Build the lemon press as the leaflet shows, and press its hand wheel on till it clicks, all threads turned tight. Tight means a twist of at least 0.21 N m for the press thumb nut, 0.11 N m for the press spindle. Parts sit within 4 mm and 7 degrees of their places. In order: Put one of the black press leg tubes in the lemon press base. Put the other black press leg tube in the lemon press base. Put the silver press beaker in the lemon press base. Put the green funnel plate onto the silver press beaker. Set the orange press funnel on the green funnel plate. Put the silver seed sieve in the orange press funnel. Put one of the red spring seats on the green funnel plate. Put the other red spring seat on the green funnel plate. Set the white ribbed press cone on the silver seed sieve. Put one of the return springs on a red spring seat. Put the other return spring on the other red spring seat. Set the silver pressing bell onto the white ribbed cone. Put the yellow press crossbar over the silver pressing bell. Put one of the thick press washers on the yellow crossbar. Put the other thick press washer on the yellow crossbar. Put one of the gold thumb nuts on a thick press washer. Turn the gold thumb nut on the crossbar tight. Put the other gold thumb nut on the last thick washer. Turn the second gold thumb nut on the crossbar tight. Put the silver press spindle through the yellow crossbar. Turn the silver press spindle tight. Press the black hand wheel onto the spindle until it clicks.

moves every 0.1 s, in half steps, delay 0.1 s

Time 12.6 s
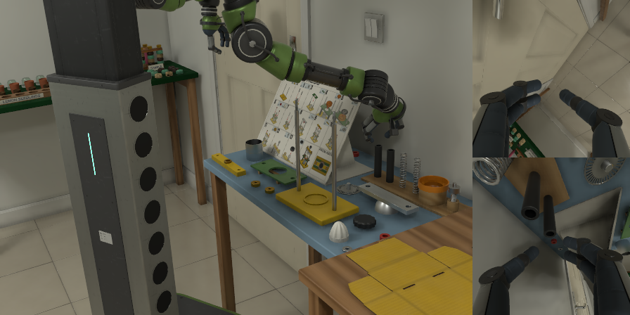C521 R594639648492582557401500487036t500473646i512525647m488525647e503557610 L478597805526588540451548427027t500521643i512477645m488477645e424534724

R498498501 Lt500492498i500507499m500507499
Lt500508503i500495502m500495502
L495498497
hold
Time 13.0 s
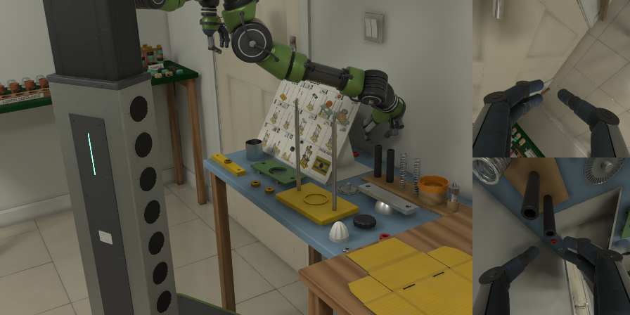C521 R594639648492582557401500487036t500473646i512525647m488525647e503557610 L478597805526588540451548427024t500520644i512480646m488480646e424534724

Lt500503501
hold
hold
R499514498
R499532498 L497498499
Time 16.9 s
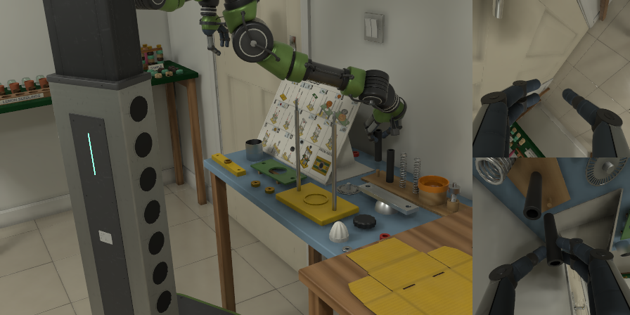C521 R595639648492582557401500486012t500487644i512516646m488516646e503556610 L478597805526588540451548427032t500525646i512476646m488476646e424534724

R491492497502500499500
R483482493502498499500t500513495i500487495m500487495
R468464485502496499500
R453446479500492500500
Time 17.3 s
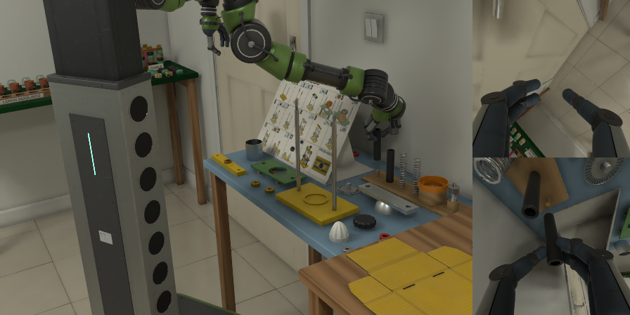C521 R594638647492581558401501486012t500487644i512515646m488516646e502557610 L478597805526588540451548427032t500525646i512476646m488476646e424534724

R434426471500490500500
R420410467500488500500
R409400464501486502500
R404396464501484502500
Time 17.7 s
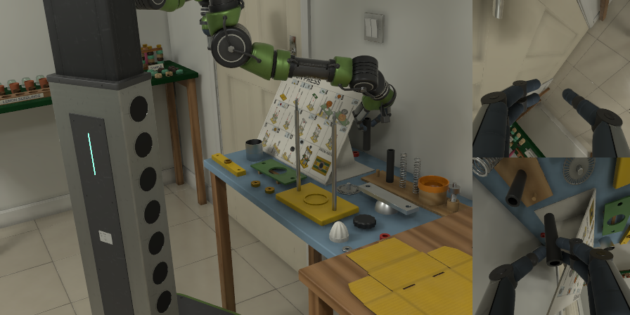C521 R584626643490581557402501481012t500487644i512515646m488515646e490559609 L478597805526588540451548427032t500525646i512476646m488476646e424535724

R402396464501484502500
R403396466501484502500
R403396466501484502500
R404394468501484502500
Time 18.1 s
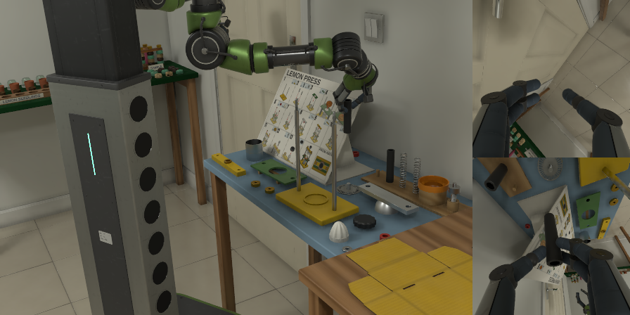C521 R568610637485581556404501473012t500487644i512515646m488515646e476559610 L478597805526588540451548427032t500525646i512476646m488476646e424534724

R403394466500484500500
R405394466502484499500
R405396466503484501500
R405396466503484501500
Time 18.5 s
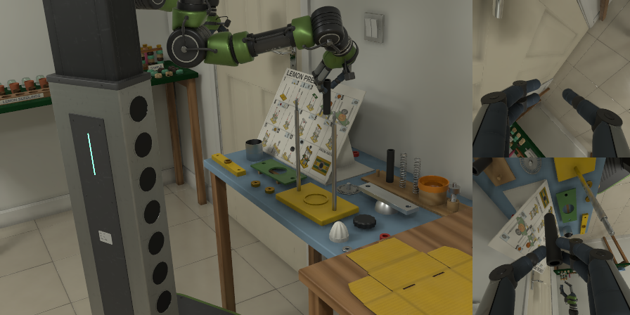C521 R555595633481582555406501466012t500487644i512515646m488515646e464558613 L478597805526588540451548427032t500525646i512476646m488476646e424534724

R405400466501484502500
R410408468501484502500
R424438474501486502500
R443470481501490502500
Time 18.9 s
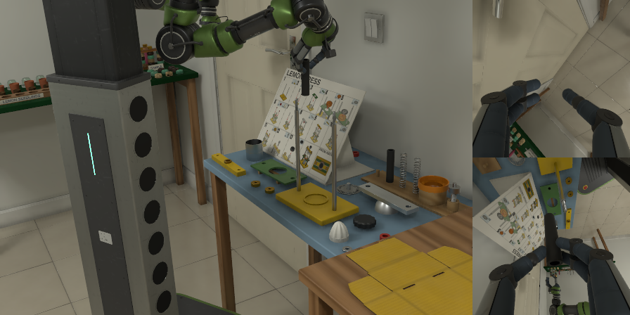C521 R538577627476581553409501458012t500487644i512515646m488515646e458556617 L477597805526588540451548427032t500525646i512476646m488476646e424534724

R466492486
R483500493501496502500
hold
hold
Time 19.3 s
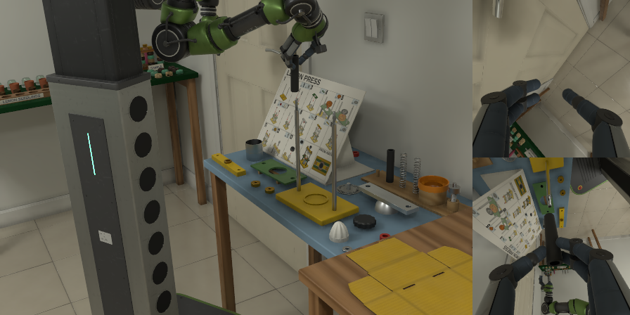C521 R533575625474581552411500455012t500487644i512515646m488515646e456555620 L477597805526588540451548427032t500525646i512476646m488476646e424534724

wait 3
R499500496
R501502496
hold
hold
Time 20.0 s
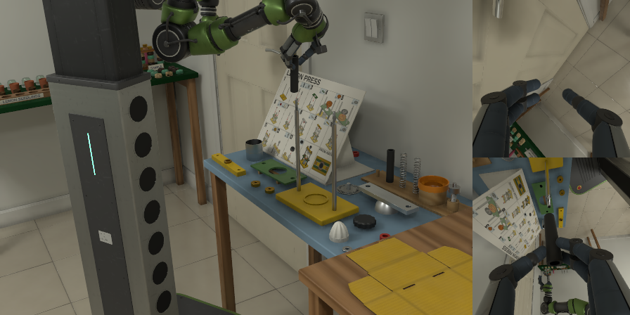C521 R533575625473581552411500454012t500487644i512515646m488515646e456555620 L477597805526588540451548427032t500525646i512476646m488476646e424534724

hold
hold
R499500498494500500500
R499502498487500498500
R501502497482500497500
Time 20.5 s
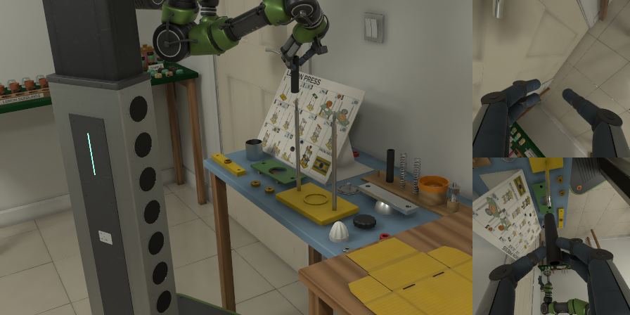C521 R533576625473581552411500454012t500487644i512515646m488515646e456555620 L478597805526588540451548427032t500525646i512476646m488476646e424534724

R501504497480500498500t500513495i500486494m500486494
R501508497
R499514498
R499524498
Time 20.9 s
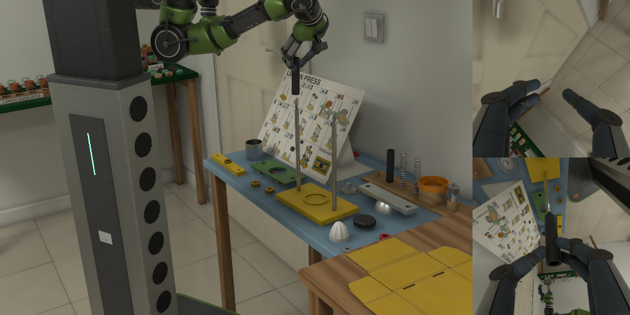C521 R533577625474586544411496454012t500486645i512515646m488515646e455555618 L477597805526588540451548427032t500525646i512476646m488476646e424534724

R497530499
R499534498
R497536499
R497536499
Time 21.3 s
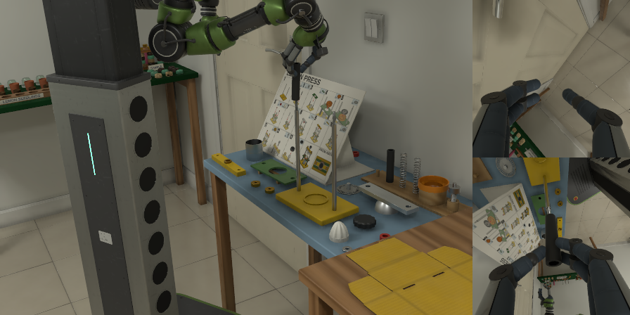C521 R533581625474587543411496454012t500486645i512514646m488514646e453555619 L478597805526588540451548427032t500525646i512476646m488476646e424534724

R497534499
R499524498
hold
hold
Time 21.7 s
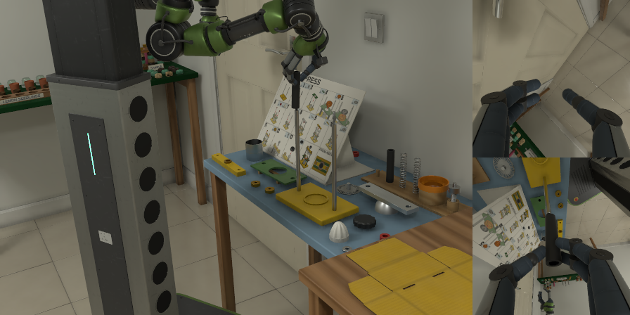C521 R533586625474587543411496454012t500486645i512514646m488514646e452554619 L477597805526588540451548427032t500525646i512476646m488476646e424534724

hold
hold
R497502497
R497506497
R499508496
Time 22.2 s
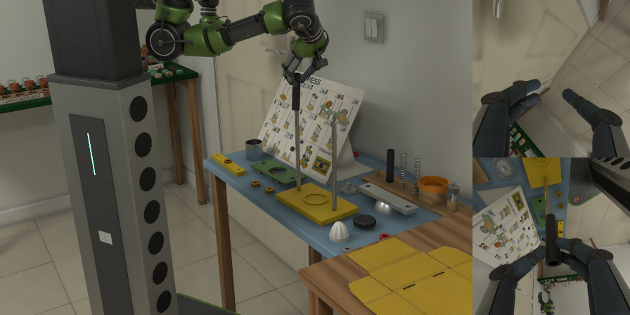C521 R533587625474587543411496454012t500486645i512514646m488514646e452554619 L477597805526588540451548427032t500525646i512476646m488476646e424534724

R499510498
R499508498
R499498498
Ri500488495m500488496
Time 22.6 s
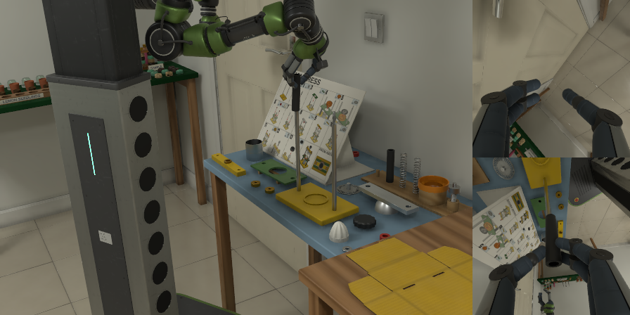C521 R533588625474587543411496454011t500486645i512514645m488514645e452554619 L477597805526588540451548427032t500525646i512476646m488476646e424534724

R499498498
hold
hold
hold
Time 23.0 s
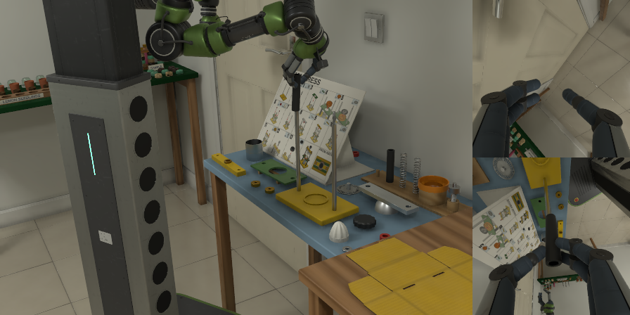C521 R533588625474587543411496454012t500486645i512514645m488514646e452554619 L478597805526588540451548427032t500525646i512476646m488476646e424534724

R497496499
R497494499499500498500
R497494499498500494500
R497496497497500490500
R497498497497500490500
